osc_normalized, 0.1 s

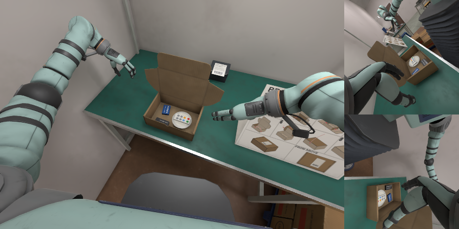R 358 -142 1044, 46 12 -88, -26 97 0, 81, tips 13 -10 103, 17 87 105, 3 90 105. L 553 285 1003, -1 -8 -100, 9 99 -8, 53, tips 13 -6 104, 18 -72 106, 4 -72 105. Base. Head 7 52. Camera 107 10 1404, 54 8 -84, 13 -99 -1

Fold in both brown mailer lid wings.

[0.090, 0.029, -0.059, 0.000, 0.000, 0.000, -1.00, 0.000, 0.000, 0.000, 0.000, 0.000, 0.000, 0.000, 0.000, 0.000, -0.040, -0.044, -0.022, -0.003, -0.084, -0.139, -0.39, 0.000, 0.013, 0.000, 0.000, -0.011, 0.000, 0.000, -0.014, 0.000, 0.000, 0.000, 0.000, 0.000, 0.000]
